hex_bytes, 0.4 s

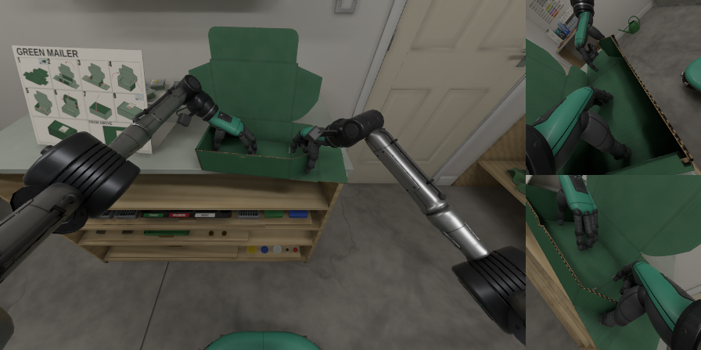R 114 403 450, -20 98 3, -38 -11 92, 49, tips 15 3 125, 15 90 126, 6 44 74, -10 40 66, -22 39 60. L -91 416 498, 3 100 1, -100 3 6, 96, tips 15 11 122, 21 -106 124, 4 -107 126, -13 -107 122, -28 -104 102. Base. Head 0 39. Camera 1291, 0 73 69, 100 0 0

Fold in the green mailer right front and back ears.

A519CB8957B880A7E47A47FE7ED7F480080080080080080080080080080080080080080080080080080000080080080080080080080180A7F2800800800800800800800800800800800
